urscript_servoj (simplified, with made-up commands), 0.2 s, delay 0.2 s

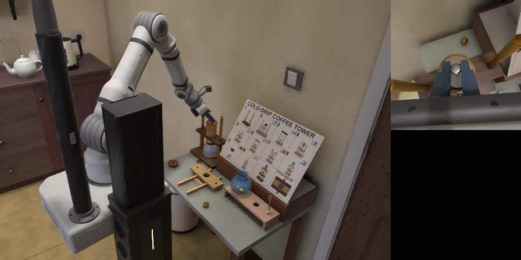R joints 72 37 114 -101 24 -47, 156 -595 227, -22 -60 -76, -94 35 0, 14. Torso joints 537. Base. Camera -801 364 929, 65 -58 -49, -66 -76 3
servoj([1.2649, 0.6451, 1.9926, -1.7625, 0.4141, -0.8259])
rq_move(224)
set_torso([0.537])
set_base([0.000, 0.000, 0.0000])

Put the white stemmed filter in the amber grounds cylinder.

servoj([1.2650, 0.6459, 1.9924, -1.7641, 0.4142, -0.8235])
rq_move(187)
